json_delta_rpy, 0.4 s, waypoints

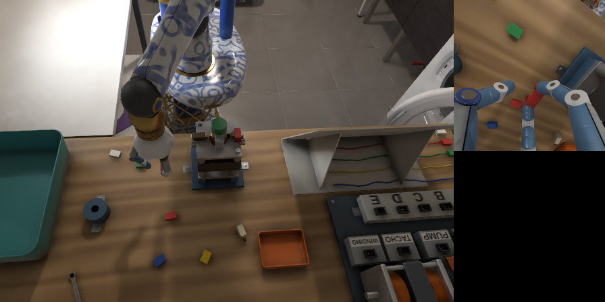R 502 -161 114, 0 0 -100, 14 99 0, 33, tips 0 -31 147, 19 9 148, -20 9 149. Camera 891 -121 789, -50 17 -85, 24 97 6

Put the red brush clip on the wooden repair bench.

{"arm": {"position": {"x": -0.7, "y": -0.6, "z": -60.6}, "rotation": {"roll": -0.1, "pitch": -0.2, "yaw": 0.0}, "grip": 0.13, "index": {"index_x": -17.7, "index_y": -3.1, "index_z": -6.8}, "middle": {"middle_x": 18.0, "middle_y": -3.4, "middle_z": -7.0}}}
